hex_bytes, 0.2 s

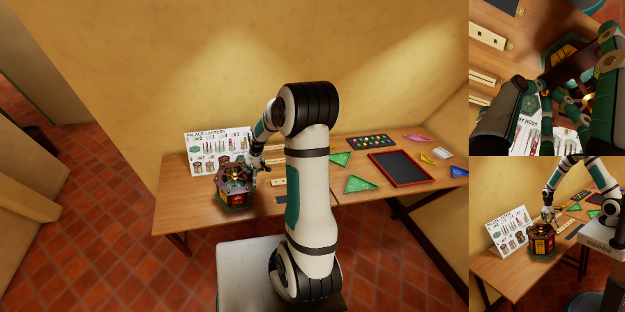R 100 766 544, 0 100 0, -95 0 31, 15, tips 0 -16 146, 101 -33 138, 9 12 147, -9 13 146, -101 -33 139. Base. Camera 1816, 0 76 64, 100 0 0

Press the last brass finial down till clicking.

801800816800800800F118007F68018008008007F37F97FC80C7F2800800800800800800800
